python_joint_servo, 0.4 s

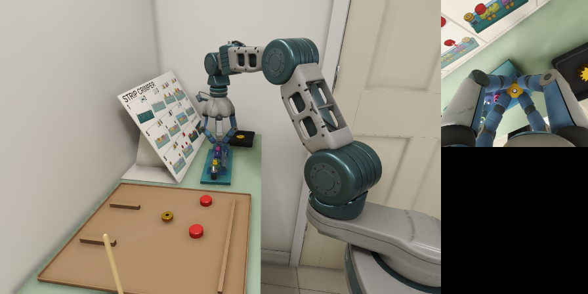R joints 16 29 33 71 -1 76 122, 548 -366 862, 0 1 -100, -97 -25 0, 21, tips 0 -20 157, 20 0 156, 0 21 156, -20 0 157. Torso joints 448. Base. Camera 377 440 1232, 18 -88 -44, -98 -20 0
arm.servo_j([0.278, 0.500, 0.576, 1.245, -0.019, 1.324, 2.133])
arm.gripper.move(0.021)
arm.move_thumb(0.000, -0.020, 0.157)
arm.move_index(0.020, 0.000, 0.156)
arm.move_middle(0.000, 0.021, 0.156)
arm.move_ring(-0.020, 0.000, 0.157)
torso.move(0.448)
base.move(0.000, 0.000, 0.000)

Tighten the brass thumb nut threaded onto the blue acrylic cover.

arm.servo_j([0.291, 0.476, 0.572, 1.250, 0.006, 1.322, 2.020])
arm.gripper.move(0.028)
arm.move_thumb(0.000, -0.023, 0.157)
arm.move_index(0.024, 0.000, 0.157)
arm.move_middle(0.000, 0.025, 0.157)
arm.move_ring(-0.024, 0.000, 0.157)
